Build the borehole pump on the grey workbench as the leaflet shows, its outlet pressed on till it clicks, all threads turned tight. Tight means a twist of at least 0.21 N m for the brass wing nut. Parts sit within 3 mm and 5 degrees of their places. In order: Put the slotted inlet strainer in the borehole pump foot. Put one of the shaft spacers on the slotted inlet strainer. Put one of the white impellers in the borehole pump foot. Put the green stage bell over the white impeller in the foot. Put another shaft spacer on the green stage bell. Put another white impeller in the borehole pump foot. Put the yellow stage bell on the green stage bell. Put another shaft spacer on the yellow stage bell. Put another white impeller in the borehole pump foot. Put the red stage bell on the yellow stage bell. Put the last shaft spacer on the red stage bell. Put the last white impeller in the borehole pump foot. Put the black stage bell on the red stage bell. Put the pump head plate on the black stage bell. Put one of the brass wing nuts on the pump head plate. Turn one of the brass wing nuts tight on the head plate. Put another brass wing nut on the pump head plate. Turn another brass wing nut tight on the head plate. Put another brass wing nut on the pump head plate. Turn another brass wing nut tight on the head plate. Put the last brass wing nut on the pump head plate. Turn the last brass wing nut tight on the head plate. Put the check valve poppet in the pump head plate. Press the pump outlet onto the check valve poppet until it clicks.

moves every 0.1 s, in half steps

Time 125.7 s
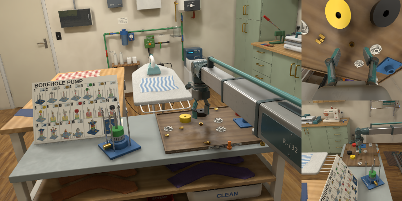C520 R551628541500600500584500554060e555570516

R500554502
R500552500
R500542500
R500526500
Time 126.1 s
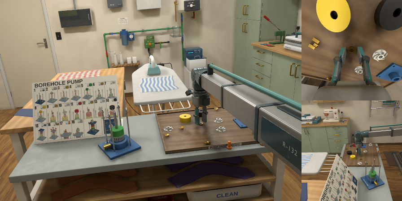C520 R551636541500600500584500554033e555577516

hold
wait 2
R500500500500500500482
hold
hold
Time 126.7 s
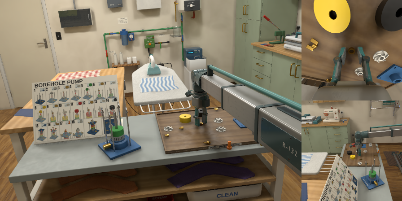C520 R551637541500600500584500554033e555579517

hold
hold
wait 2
R500500500500500500495
hold
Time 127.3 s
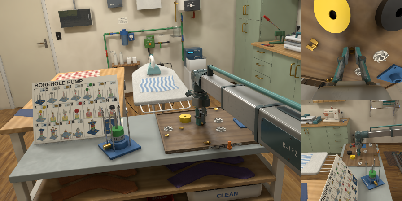C520 R551637541500600500584500554018e555579517

hold
hold
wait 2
R500486500
R498468500
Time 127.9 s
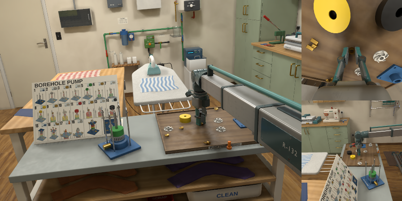C520 R551636541500600500584500554018e555578517

R493436496
R483410492
R459396483
R430396471
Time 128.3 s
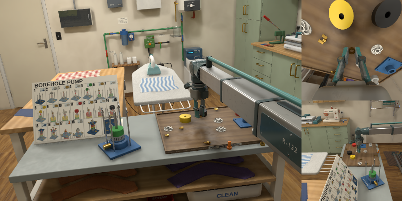C520 R550626541500600500584500554018e553567515

R404412461
R385428453
R378440450
R374444447
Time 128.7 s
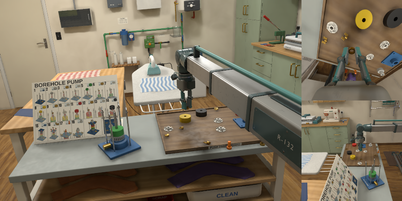C520 R531610533501600500584499554018e537555509

R374444449
R376444449498502502500
R376446449
R376444449
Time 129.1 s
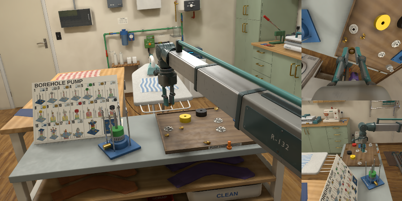C520 R513602526500600500585500553018e519547502

R374444449
R374446449
R372448448
R372452446
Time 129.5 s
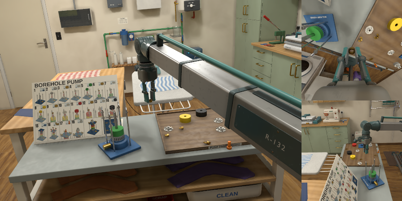C520 R489592516500600500585500553018e500539495

R370462446
R370472446
R374486449
R381496452
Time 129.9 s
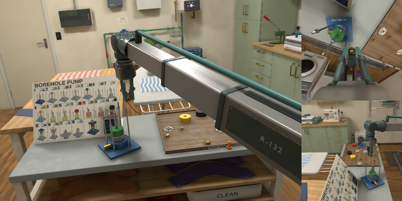C520 R470587509500600499585500553018e481534487

R408502462
R436504474
R466502487
hold
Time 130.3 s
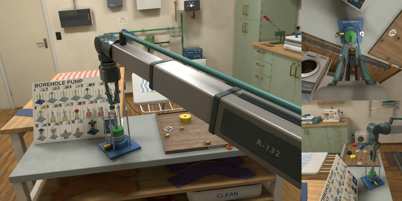C520 R455587503500600499585500553018e469534483

hold
hold
R500500500
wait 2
R500512500
R500524500
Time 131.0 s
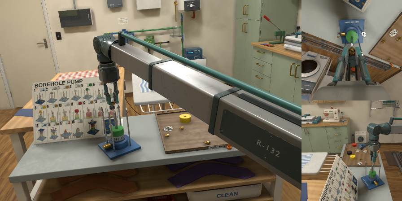C520 R454587502500600499585501553018e469535483

R500538500
R500546500
R500544500
R500538500
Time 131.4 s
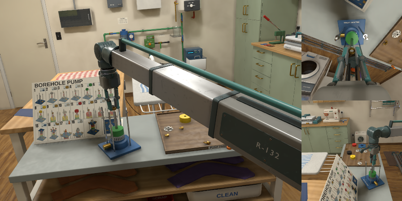C520 R454593502500600499585500553018e469541483

R500536500
R500542498
R500558500
R500574500
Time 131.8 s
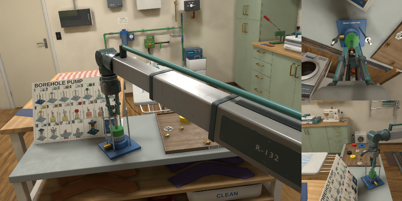C520 R454601502500600499585500553018e469547482

R500576500
R500568500
R500552500
R500534500
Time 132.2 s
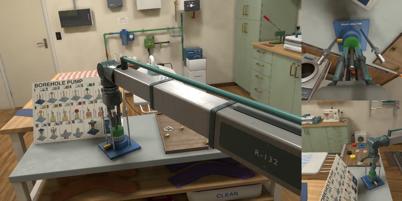C520 R454613502500600499585501553018e469557482

R500518500
hold
hold
R500502500500500500510
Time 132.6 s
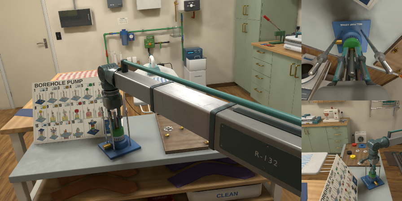C520 R454615502500600499585500553018e469559482

hold
hold
hold
hold
hold
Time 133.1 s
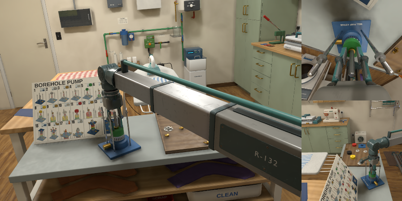C520 R454615502500600499585500553028e469559482

R500488500500500500529
R500472500
R500442500
R500414500
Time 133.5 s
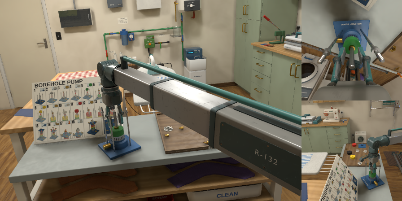C520 R454609502500600499585500553042e469556482

R504390501
R511378506500498500500
R539394520500490500500
R567420539500480500500
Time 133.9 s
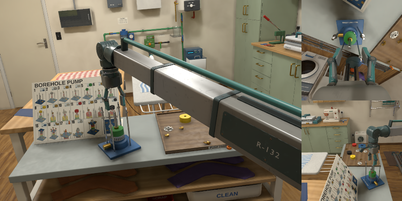C520 R458591504500600500583500556057e471539483

R597458553500472500500
R610490562500466500500
R613520565500464500500
R610544562500464500500
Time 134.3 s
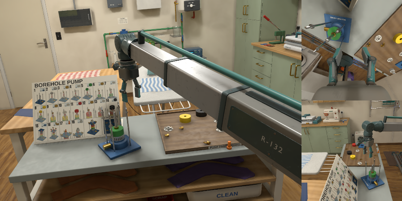C520 R475589514499600499571501570057e486536492

R602566558500464500500
R595582555502466498500
R589594552502466498500
R586596549502466498500
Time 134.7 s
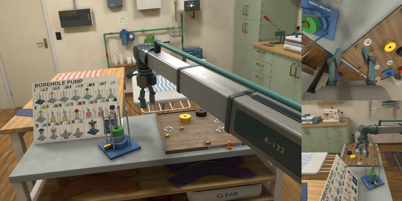C520 R491603523500600500556500583057e500546500

R586598547500466500500
R584596546500466500500
R578590545500468500500
R569580541500472500500
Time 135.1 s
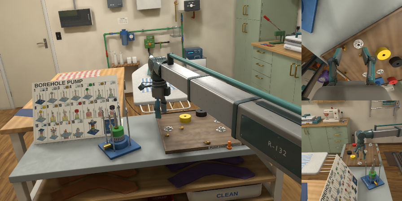C520 R505618531500600500539500592057e513561507

R553560530500478500500
R537542520500486500500
R520522510
hold
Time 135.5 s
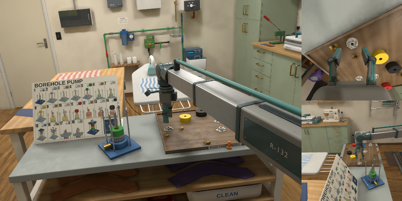C520 R511625534499600499531501595057e519568511

hold
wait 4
R500508500
R500518500
R498532502
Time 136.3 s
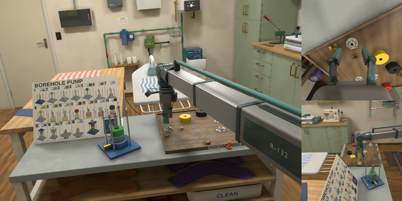C520 R511626534500600500531500595057e520569511

R498542502
R498546502
R500544500
R500536500
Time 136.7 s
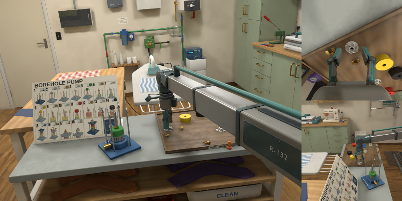C520 R511633534500600500531501595057e519576511

R500530500
R500518500
hold
hold
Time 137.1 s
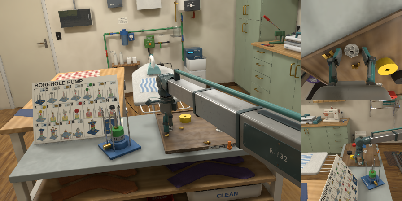C520 R511637534500600500531501595057e519579511

hold
R500500500502498498481
hold
hold
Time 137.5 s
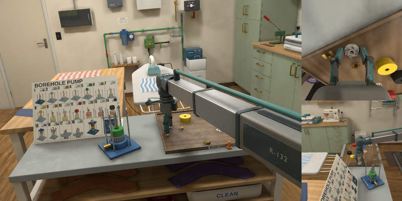C520 R511637534500600500530500595048e519579510

R500500500500500500500
hold
hold
R500500500500500500495
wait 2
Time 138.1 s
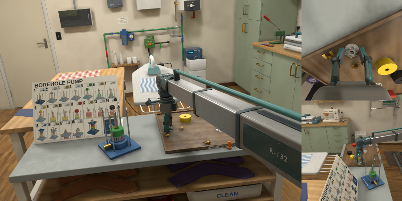C520 R511637534500600500530500595042e519579510

hold
hold
R500488500
R500472500
R496444499
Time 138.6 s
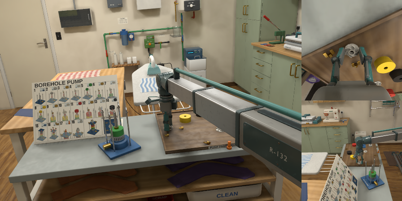C520 R511635534500600500530499595042e519578510

R493418494500502500500
R478398487500508500500
R462388478500516500500
R440390465500524500500
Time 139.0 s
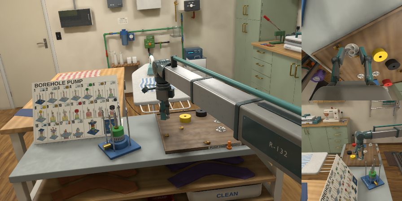C520 R507618532500600501535499594042e516564509

R425398458498530500500
R416406452500534500500
R411412448500534500500
R409412446500536502500
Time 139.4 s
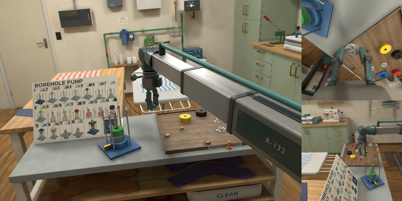C520 R493602524501600501552499585042e505550502

R409416446500536502500
R403422445498536502500
R398434442498536500500
R390450438500536500500
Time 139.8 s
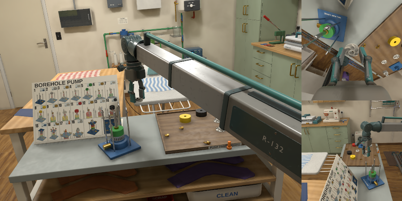C520 R477590515500600500569500572042e491538494

R389468436500536500500
R394484439500534500500
R405496445500530500500
R427504458500522500500
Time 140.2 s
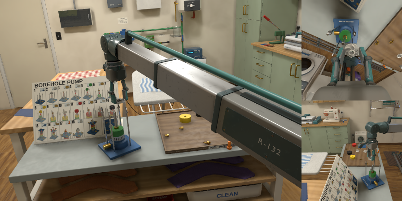C520 R459587505501600500582499558042e475534485

R449504471500516502500
R473504484
hold
hold
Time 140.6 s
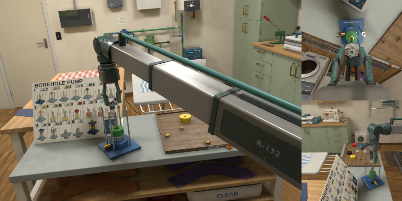C520 R455587502500600500585500553042e469535482

R500500500
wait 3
R500510500
R500520500
R500536500
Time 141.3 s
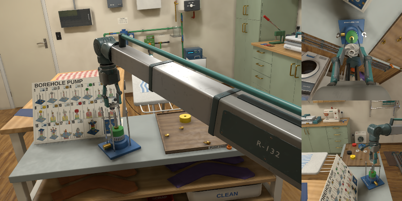C520 R455589502500600500584500554042e469536482

R500544500
R500544500
R500536500
R500532500
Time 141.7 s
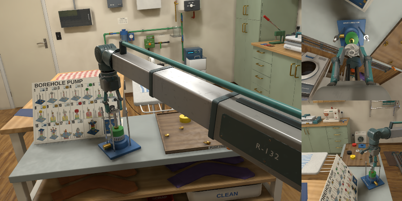C520 R455596502500600500584500554042e469542482

R500536500
R500552500
R500568500
R500570500
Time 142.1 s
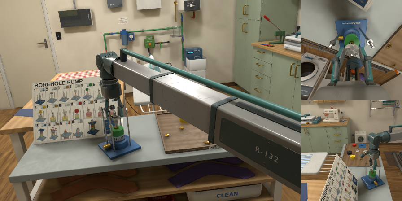C520 R455603502500600500584500554042e469549482

R500562500
R500546500
R500532500
hold
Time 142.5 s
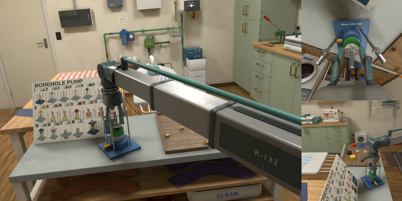C520 R455613502500600500584500554042e469557482

R500508500
hold
hold
hold
R500500500500500500510
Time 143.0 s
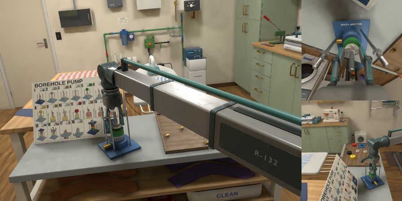C520 R455613502500600500584500554042e469558482

hold
hold
hold
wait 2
R500488500500500500519
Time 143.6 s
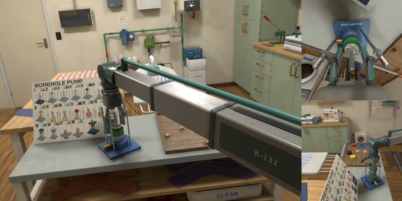C520 R455613502500600500584500554052e469558482

R500472500
R500444500
R502416500
R505392503
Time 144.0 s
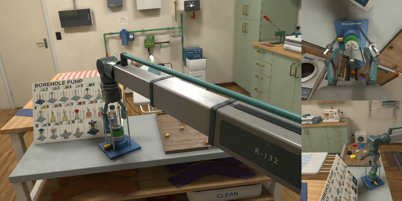C520 R455606502500600500584500554072e469551482

R514382509
R541400529
R571428550
R597466565
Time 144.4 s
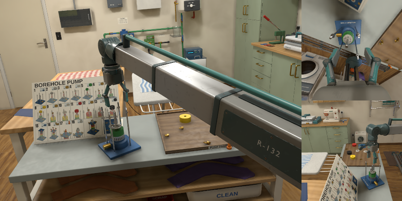C520 R460589506500600500584500554071e474536485

R607492574
R609514574
R609530574
R607544574
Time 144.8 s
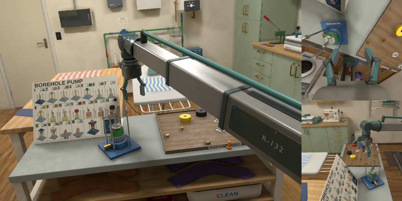C520 R478589518500600500584500554071e490536496

R604554571
R602560569
R600564568
R602562569
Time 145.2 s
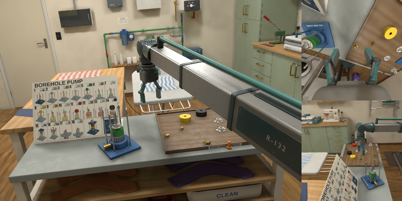C520 R495598530500600500584500554071e505545507

R602564569
R600564568
R600564568
R600564568
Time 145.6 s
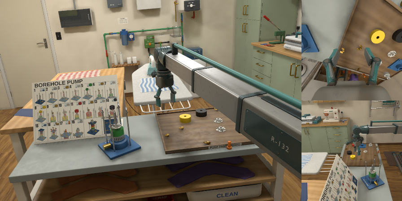C520 R512609541500600500584500554071e520554517

R600562568
R593558563
R584554557
R564540544
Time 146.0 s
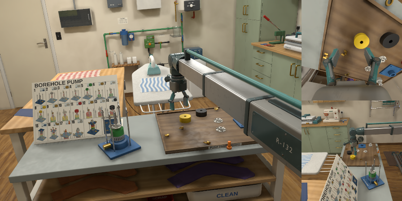C520 R528619552499600500584500554071e534563527

R545528530
R525514516
R511506506
hold
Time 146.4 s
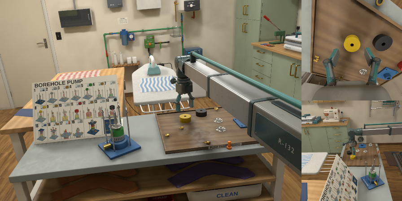C520 R534623556500600500584500554071e539566531

hold
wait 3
R500508500
R500516500
R500530502
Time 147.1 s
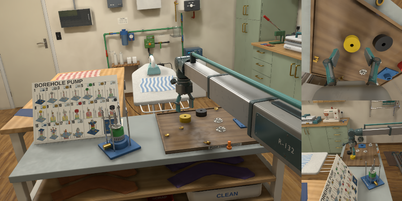C520 R534624556500600500584500554071e539567531

R500540502
R500546502
R500544500
R500538500
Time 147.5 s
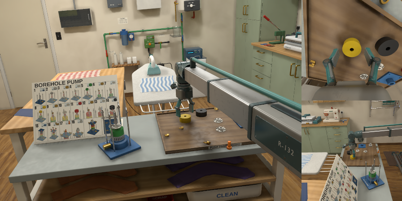C520 R534631556500600500584500554071e539573531

R500528500
R500518500
hold
hold
